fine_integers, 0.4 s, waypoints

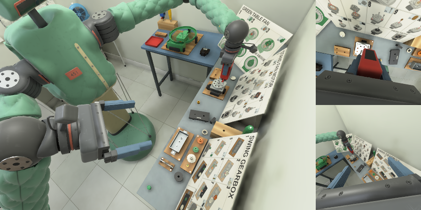R 694 -61 524, 38 79 -48, 90 -43 0, 110. L 677 498 225, 0 0 -100, 14 -99 0, 42. Camera 880 -112 824, -49 32 -81, 73 65 -18
69443,-6145,52409,-19521,-12372,-11626,11000,67688,49765,22459,-31324,-2275,-19,4182

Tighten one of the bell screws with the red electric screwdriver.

69450,-6144,52412,-19510,-12368,-11641,11000,67715,49770,22059,-31351,-2273,-31,3093
